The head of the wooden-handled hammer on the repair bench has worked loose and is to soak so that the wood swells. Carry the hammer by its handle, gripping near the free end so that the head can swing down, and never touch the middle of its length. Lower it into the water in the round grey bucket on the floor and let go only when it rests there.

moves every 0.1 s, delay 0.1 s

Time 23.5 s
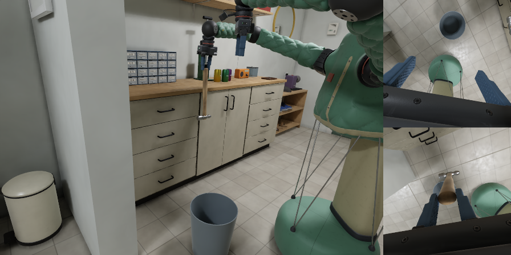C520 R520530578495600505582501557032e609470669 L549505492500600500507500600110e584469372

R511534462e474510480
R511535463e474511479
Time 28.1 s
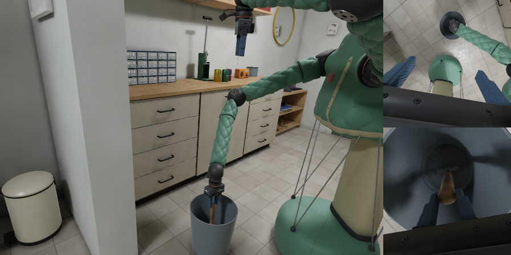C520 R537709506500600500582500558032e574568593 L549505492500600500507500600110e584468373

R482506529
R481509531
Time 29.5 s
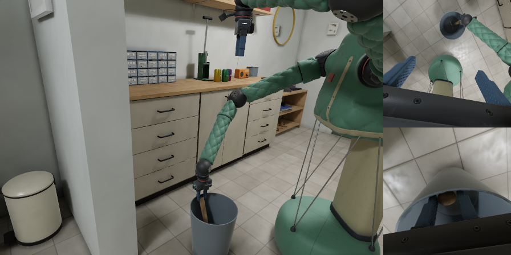C520 R522714526500600500582500558042e578572600 L549506492500600500507500600110e584469373

R503468497
R505458495500500500516
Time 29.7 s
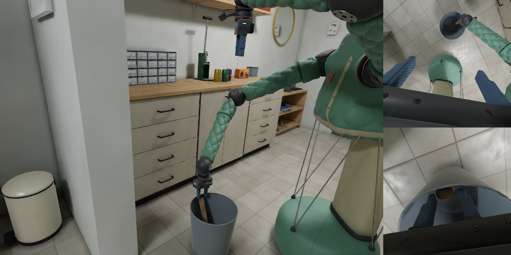C520 R523711526500600500582500557040e577570602 L549506492500600500507500600110e584469373

R506451493e490470510
R507448491500500500510
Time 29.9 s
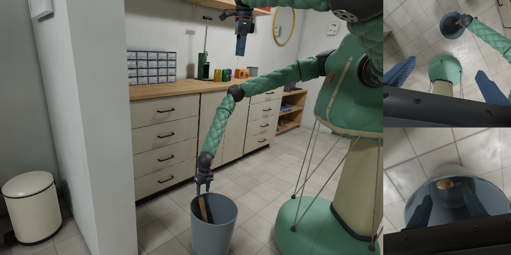C520 R523703525500600500582500557056e575564606 L549505492500600500507500600110e584468373

R507451490
R506456492500500499504
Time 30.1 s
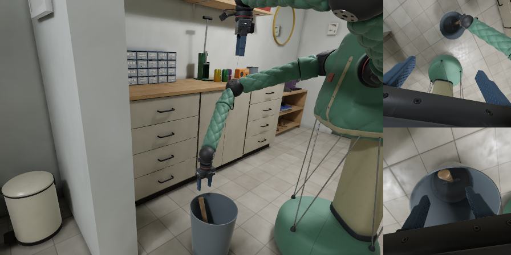C520 R525689523499600500582501557066e573555608 L549505492500600500507500600110e584468373

R504467495
R504480496
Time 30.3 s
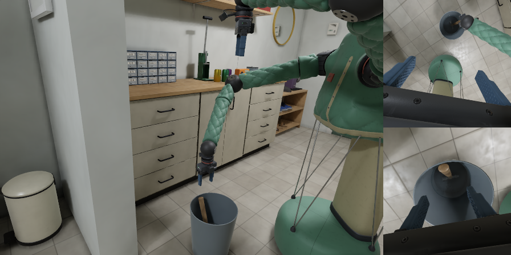C520 R526681521500600500582500557070e571549611 L549505492500600500507500600110e584468373

R503490499
hold
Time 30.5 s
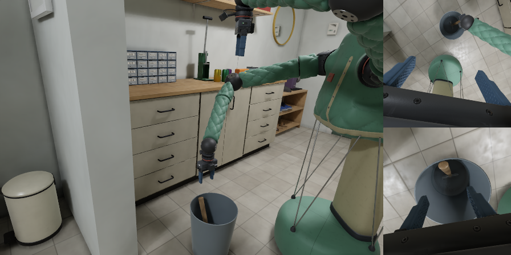C520 R527677520500600500582500557070e571547612 L549505492500600500507500600110e584468373

hold
hold
hold
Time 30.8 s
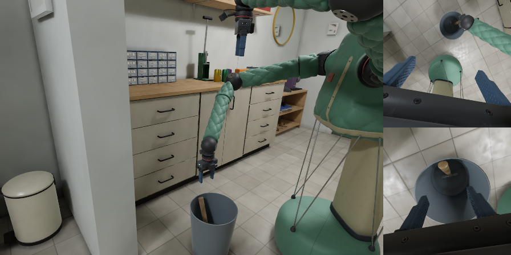C520 R527677521500600500582500557070e571546612 L549505492500600500507500600110e584468373

hold
R500500501
hold
R500499501
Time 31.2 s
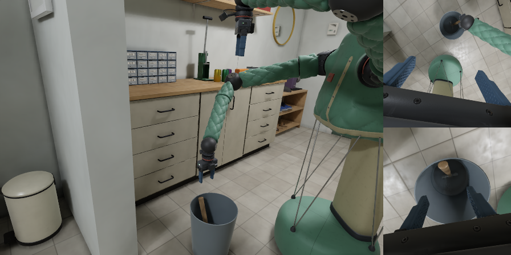C520 R527677521500600500582500557070e571546612 L549505492500600500507500600110e584468373

hold
hold
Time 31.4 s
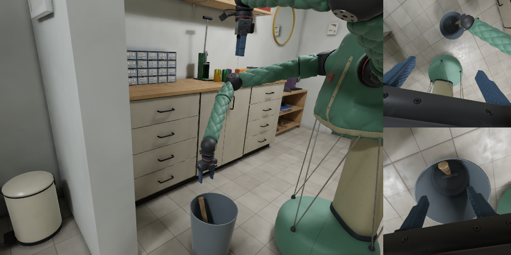C520 R527677521500600500582500557070e571546612 L549505492500600500507500600110e584468373

hold
hold
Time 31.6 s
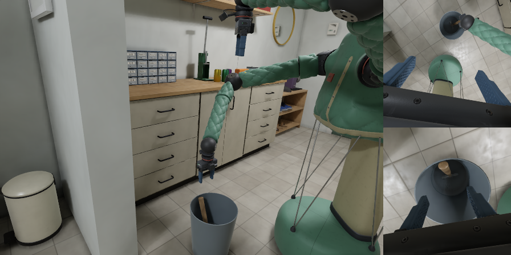C520 R527677521500600500582500557070e571546612 L549505492500600500507500600110e584468373

hold
hold
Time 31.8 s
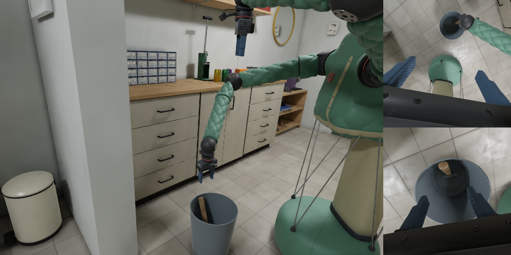C520 R527677521500600500582500557070e571546612 L549505492500600500507500600110e584468373

hold
hold
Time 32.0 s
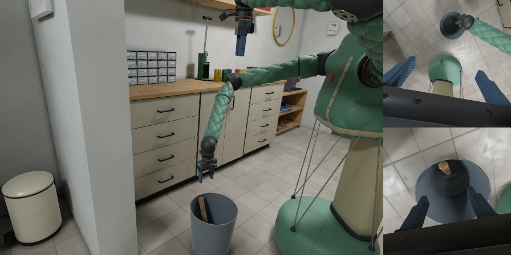C520 R527677521500600500582500557070e571546612 L549505492500600500507500600110e584468373

done
